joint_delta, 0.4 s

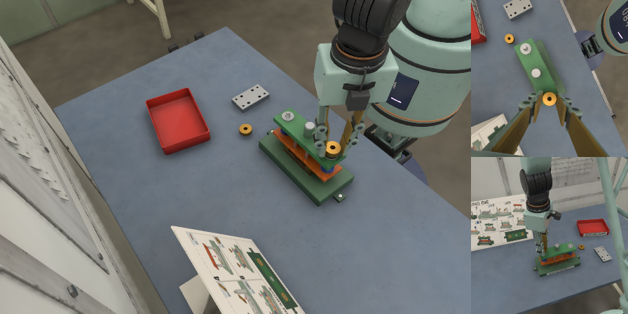R joints -11 28 141 1 11 -45, 501 96 162, 0 0 -100, -82 57 0, 37. Torso joints 220. Base. Camera 929 376 790, -31 -50 -81, -81 59 -6

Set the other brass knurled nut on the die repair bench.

R497500499487504119487 B500500500
